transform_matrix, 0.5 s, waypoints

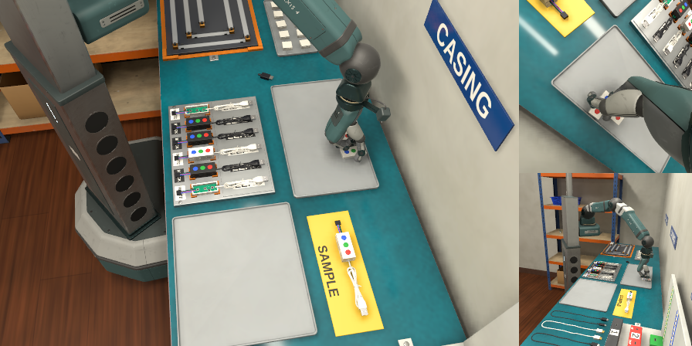R 293 -627 22, 50 -33 -80, -66 44 -60, 0, tips 54 58 110, 21 42 63, 5 46 118. Base. Camera -310 -946 846, 38 42 -82, 73 -69 -1
matrix: -0.554 -0.665 0.501 0.293 -0.832 0.443 -0.334 -0.627 0.000 -0.602 -0.799 0.022; gripper: 0.000; thumb: 0.054 0.058 0.110; index: 0.021 0.042 0.063; middle: 0.005 0.046 0.118
base: 0.000 0.000 0.000

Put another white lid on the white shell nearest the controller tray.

matrix: -0.562 -0.662 0.495 0.293 -0.827 0.448 -0.340 -0.627 0.004 -0.601 -0.799 0.014; thumb: 0.048 0.062 0.110; index: 0.021 0.042 0.064
